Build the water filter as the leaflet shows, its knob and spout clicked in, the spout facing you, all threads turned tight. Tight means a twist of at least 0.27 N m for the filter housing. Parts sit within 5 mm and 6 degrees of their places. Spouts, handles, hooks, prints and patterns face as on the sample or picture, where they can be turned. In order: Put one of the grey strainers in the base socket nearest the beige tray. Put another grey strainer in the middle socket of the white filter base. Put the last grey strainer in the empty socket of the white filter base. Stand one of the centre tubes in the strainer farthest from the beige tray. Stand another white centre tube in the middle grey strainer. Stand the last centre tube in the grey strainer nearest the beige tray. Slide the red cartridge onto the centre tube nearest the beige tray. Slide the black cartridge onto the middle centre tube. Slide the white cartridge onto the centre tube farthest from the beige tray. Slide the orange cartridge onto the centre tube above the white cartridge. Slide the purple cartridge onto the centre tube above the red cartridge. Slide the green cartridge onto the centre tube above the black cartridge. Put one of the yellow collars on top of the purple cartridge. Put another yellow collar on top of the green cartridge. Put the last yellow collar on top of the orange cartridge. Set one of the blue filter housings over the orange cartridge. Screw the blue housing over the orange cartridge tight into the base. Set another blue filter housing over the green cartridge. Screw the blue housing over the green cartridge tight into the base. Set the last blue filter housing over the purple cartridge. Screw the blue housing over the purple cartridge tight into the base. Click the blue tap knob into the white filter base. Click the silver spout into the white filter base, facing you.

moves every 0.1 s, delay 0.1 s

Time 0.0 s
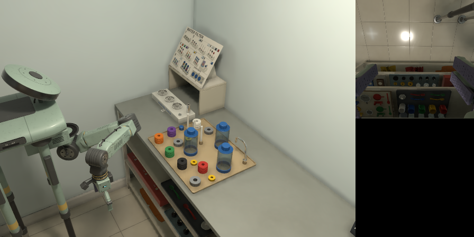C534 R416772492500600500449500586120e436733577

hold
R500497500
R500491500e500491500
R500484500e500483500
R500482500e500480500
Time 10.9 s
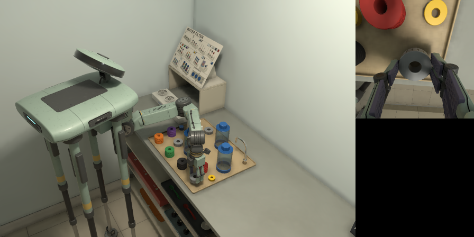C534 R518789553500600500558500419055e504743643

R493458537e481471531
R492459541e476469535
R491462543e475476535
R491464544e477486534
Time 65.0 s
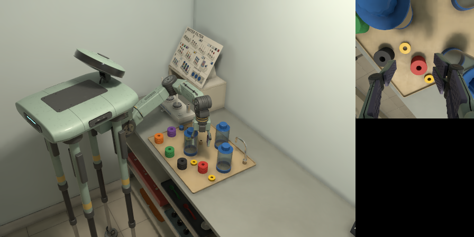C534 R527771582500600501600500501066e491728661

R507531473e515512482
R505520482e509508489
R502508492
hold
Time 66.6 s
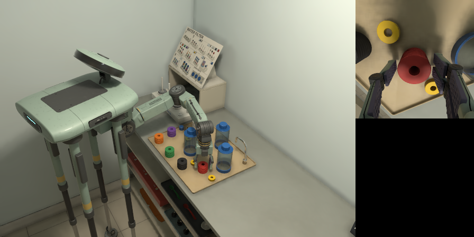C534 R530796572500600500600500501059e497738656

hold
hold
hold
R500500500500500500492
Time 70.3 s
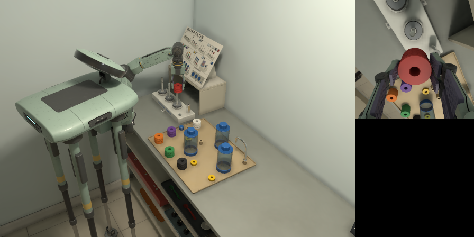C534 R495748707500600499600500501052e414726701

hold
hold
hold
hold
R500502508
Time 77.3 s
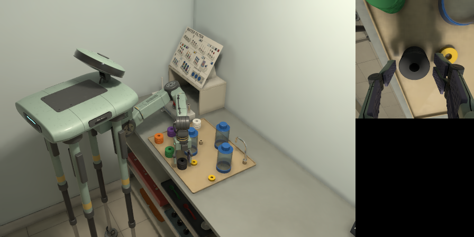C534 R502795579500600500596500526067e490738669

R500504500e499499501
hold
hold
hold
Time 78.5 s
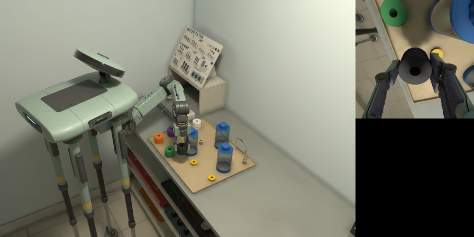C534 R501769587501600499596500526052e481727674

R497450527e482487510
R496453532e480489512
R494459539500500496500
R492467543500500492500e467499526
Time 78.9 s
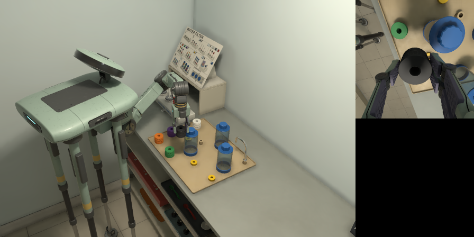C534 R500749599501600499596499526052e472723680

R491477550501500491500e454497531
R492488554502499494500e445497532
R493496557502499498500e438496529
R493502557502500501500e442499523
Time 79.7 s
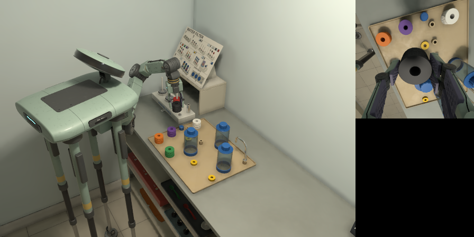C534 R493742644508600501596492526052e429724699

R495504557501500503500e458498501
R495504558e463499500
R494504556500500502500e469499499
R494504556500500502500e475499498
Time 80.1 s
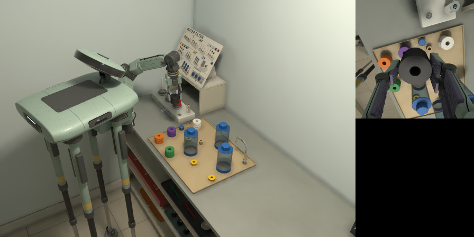C534 R491743668505600502596495526052e413724699

R494504558500500502500e481503499
R495504559500499502500e484498496
R495504557499500502500e489498497
R494503556499500501500e496503501
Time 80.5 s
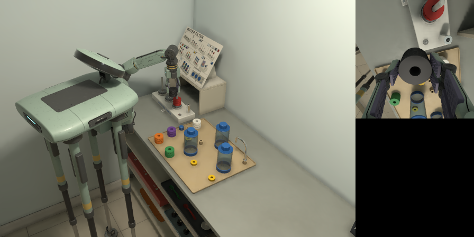C534 R488745692501600500596499527052e406724698

R494504558e499508504
R494505556e499497499
R495504555e501494497
R495503552e506498500
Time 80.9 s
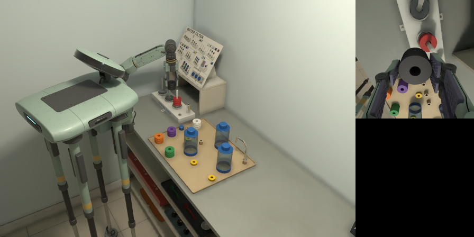C534 R485747716500600498596500527052e406724699

R497503540
R498502527
R500501512
R501500504
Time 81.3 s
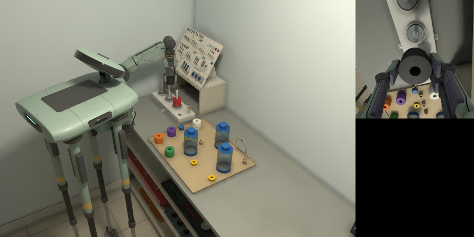C534 R483748731501600499596500527052e408725700

hold
hold
hold
hold
hold
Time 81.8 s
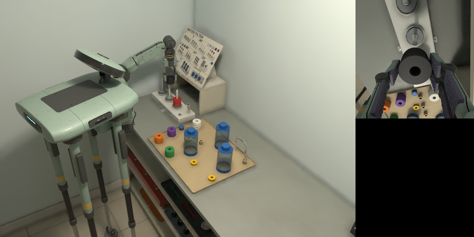C534 R484748731501600499596499527052e408725700

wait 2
R498501507
R496504515500500501500
R495508518
R495510517
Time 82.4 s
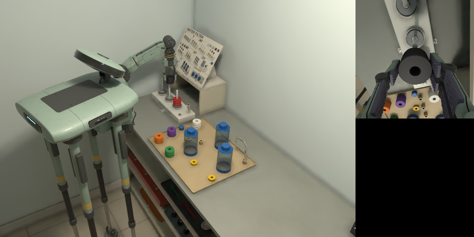C534 R483749735500600499596500527052e409727700

R496511511
R498512504e495504501
R500516500e493505501
R500521499e493509503
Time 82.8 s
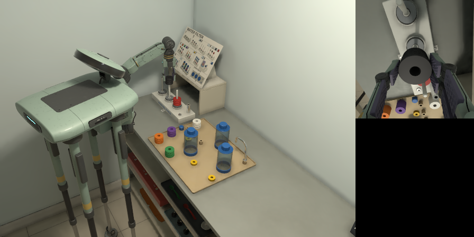C534 R481754739500600499596500527052e408729701

R500528500e491514504
R500532501e491516504
R500533501e491517504
R501533500e491511502
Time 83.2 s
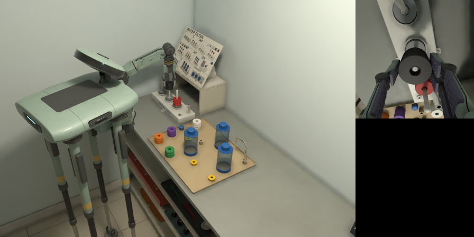C534 R481766739500600499596500527052e404735703

R500531499e491502499
R500527499e492503499
R500519500e496506501
R500512500e497506501
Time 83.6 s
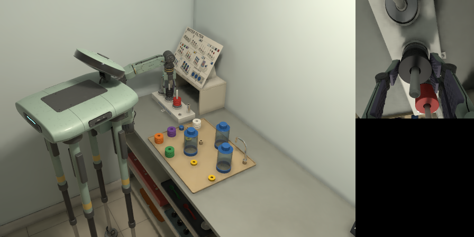C534 R482779739500600499596500527052e401737703

R500505500
R500501500
hold
hold
R500501500500500500512
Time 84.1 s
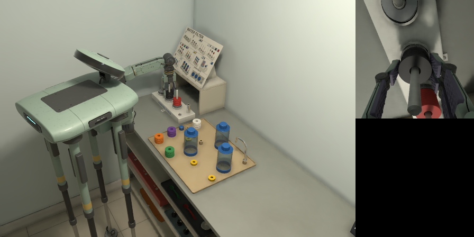C534 R482780739500600499596500527052e401738703

R500502500
R500501500
R500498500
R500491500
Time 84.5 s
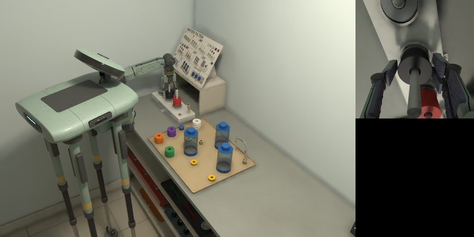C534 R482781739500600499596500527064e401738703

R500484499
R503475495
R507471489e508483496
R516476477e510483496
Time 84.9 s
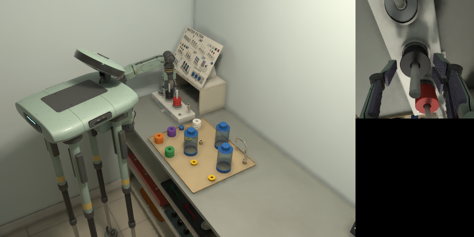C534 R482773738500600499596500527064e403734702

R523486466500500500503e512488498
R528496459e514493500
R530500456e516494500
R531502454e519495500
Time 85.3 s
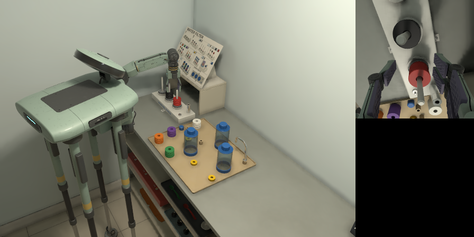C534 R492768723500600500596500527067e408730701

R530502454500500500500e521495500
R530502455e523493499
R530503456e525494499
R530506456e527497499
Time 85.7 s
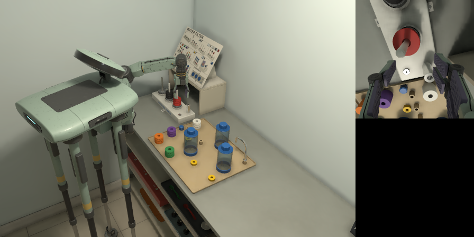C534 R505769705500600500596500527067e418727701

R529510456e528499499
R529516456e529500498
R528520459e529502498
R526522462e529505498
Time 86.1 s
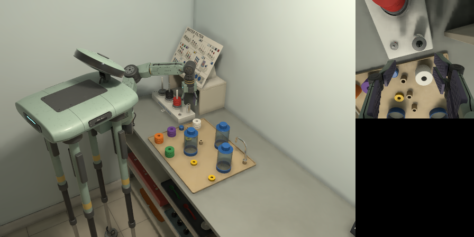C534 R517774686500600500596500527067e430727700

R524522465e529505497
R518518473e522506498
R512511482e515510501
R505505492e507510502
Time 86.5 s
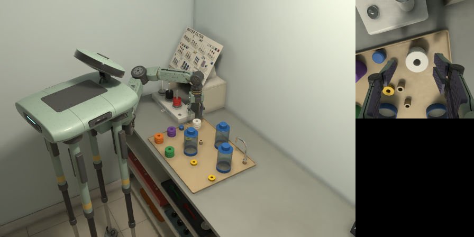C534 R526782673500600500596500527067e440730700

Re502505501
hold
hold
hold
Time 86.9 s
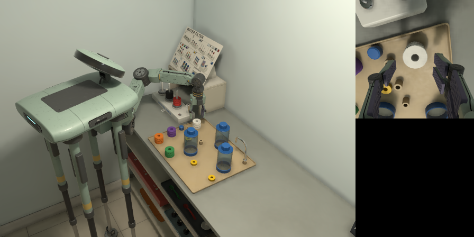C534 R526783672500600500596500527067e441731700

hold
hold
R499500501
hold
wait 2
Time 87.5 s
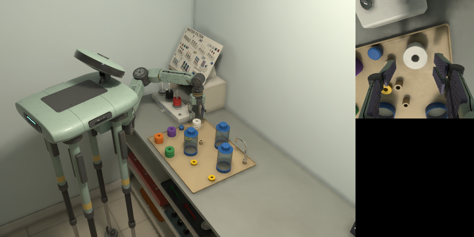C534 R526783672500600500596500527067e440731700

R501506500
R501513501
R500523501
R500528501
R500525500e500509503
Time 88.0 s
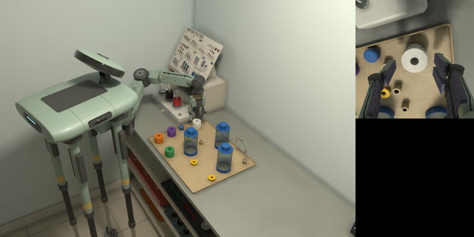C534 R526791673500600500596500527067e441735701

R500517500501500500479
R499508500
R500504500
hold
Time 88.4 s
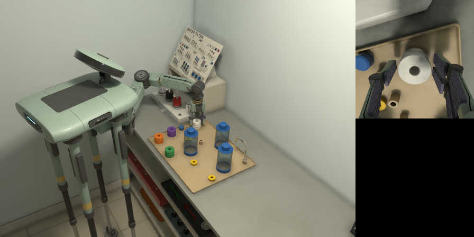C534 R526796673500600501596500527055e441737702

hold
hold
hold
R500500500499500500493
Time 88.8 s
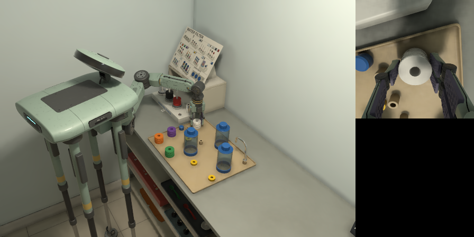C534 R526796673500600501596500527052e441737702

R500500500499500500504
hold
hold
R499492501
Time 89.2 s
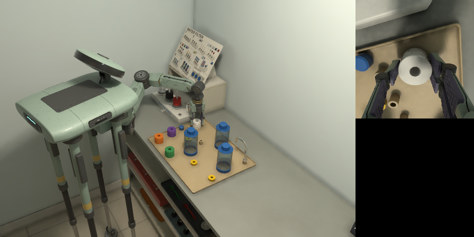C534 R526796673500600500596500527052e441737702

R498483503500499500500
R493470511500496500500
R489460519500494500500e484481497
R486454525500492500500e480478496
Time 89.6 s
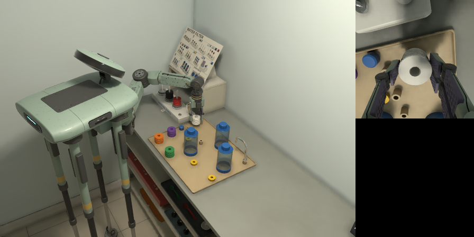C534 R524785677500600500595500531052e437732701

R484453527501491500500e481479495
R483455528500491500500e482481495
R482455530500491501500e483481494
R481459532500490501500e485484494
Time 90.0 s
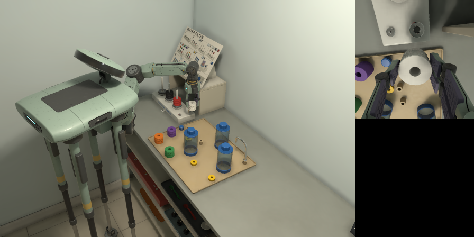C534 R517766689500600500590500543052e429724699

R480462535500489500500e485486494
R478465538500488500500e484487494
R477468539501487500500e486487494
R476474541501486500500e486490495
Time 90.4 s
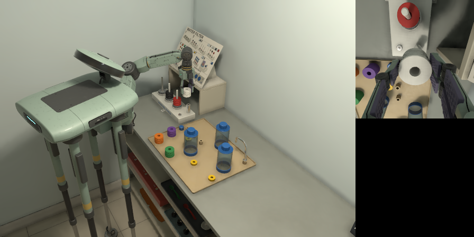C534 R508751704500600499581500558052e422719697

R474480544502486500500e485494497
R472490547501485500500e485498499
R472497549500485500500e487501500
R472502549500485501500e490504501
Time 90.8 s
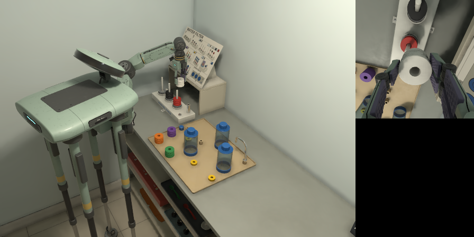C534 R496745723501600500567499574052e416717696

R472504549500484501500e494505503
R472504548500484501500e496505502
R472504548500485500500e499505502
R473504546501485500500e502505503
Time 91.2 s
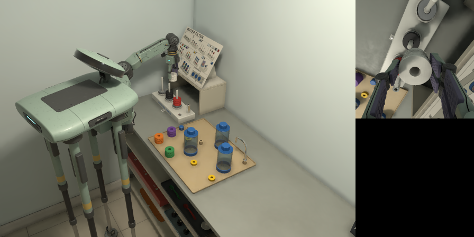C534 R483747746500600499547501588052e415720697

R474504544501486500500e505505503
R480503534501489500500e507503502
R488502522501493501500
R495500510501497501500
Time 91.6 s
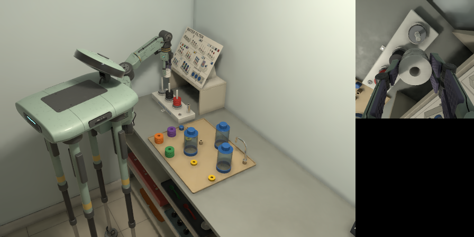C534 R476748758500600499534501594052e418721698

hold
hold
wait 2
R493502503
R486504505
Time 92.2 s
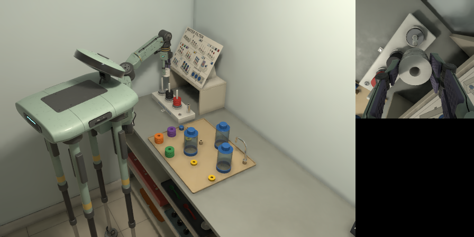C534 R475748759500600500534500594052e417722698

R481508507
R484510506
R489511504
R496511501
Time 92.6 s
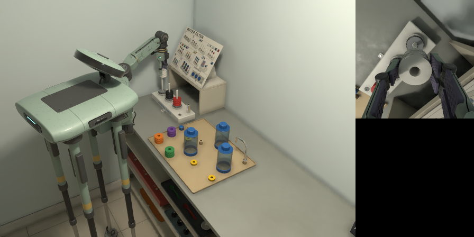C534 R468752761500600500534500594052e412724699

R500516499
R501522499e489507502
R500528500e488509503
R499531500e487513504
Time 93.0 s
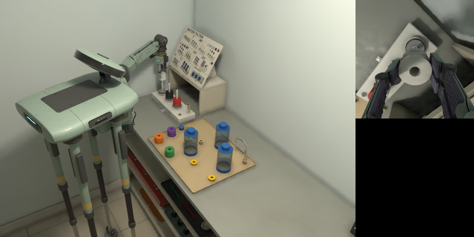C534 R468759761500600500534500594052e408727700

R500534500e487516504
R500534500e488515503
R500531500e491514503
R499527500e492513503
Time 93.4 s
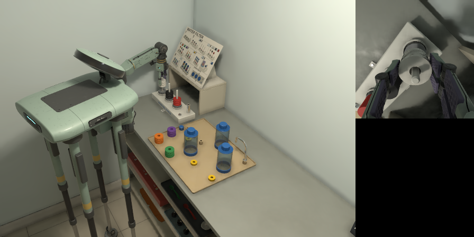C534 R468773761500600500534500594052e403733702

R500519500e495509502
R500511499
R500505500
hold
